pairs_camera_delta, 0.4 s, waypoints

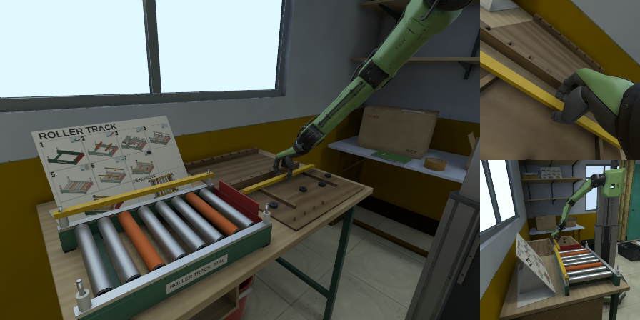R 180 66 1048, -4 94 34, -66 -28 69, 31, tips 15 24 124, 23 70 126, 6 70 125, -10 40 66. Base. Camera 445, 4 -94 -34

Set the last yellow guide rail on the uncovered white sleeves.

position x=+0 y=+0 z=+0 rotation rx=+0.1 ry=-0.1 rz=+0.2 grip=-15 thumb thumb_x=+0 thumb_y=+7 thumb_z=+0 index index_x=+0 index_y=-11 index_z=-1 middle middle_x=+0 middle_y=-7 middle_z=+0 ring ring_x=+0 ring_y=+0 ring_z=-1 | base forward=+0 left=+0 turn_left=+0.0
